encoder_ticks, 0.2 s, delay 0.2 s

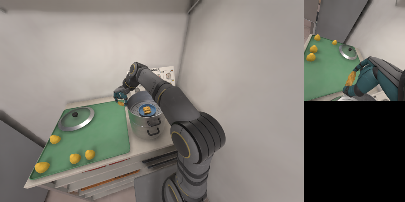R joints -10 4 2 88 29 63 -39, 458 183 257, -11 11 -99, 69 73 0, 29, tips 13 10 104, 12 67 106, 6 37 57. Torso joints 436. Base. Camera 21 136 618, 73 -21 -65, -27 -96 0
1935,2094,2075,3046,2383,2767,1606,29,13,10,104,12,67,106,6,37,57,436,0,0,2048

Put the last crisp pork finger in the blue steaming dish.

2025,2181,2044,2944,2472,2969,1321,14,13,15,105,13,62,105,6,36,57,436,0,0,2048
